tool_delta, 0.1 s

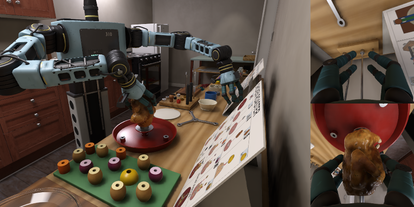R -55 255 681, 29 81 51, -88 1 48, 78, tips 19 -48 131, 19 47 132, -19 47 132, -19 -46 132. L 364 275 794, 28 91 -29, 72 1 70, 25, tips 18 21 131, 19 -21 131, -19 -21 131, -19 21 131. Base. Camera 1197, -1 34 94, 100 2 0

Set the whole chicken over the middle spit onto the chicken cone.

R509501511500500500485t499517499i501469497m501471498r501529497 L500500500500500500501t500500500i500500500m500500500r500500500 B500500500
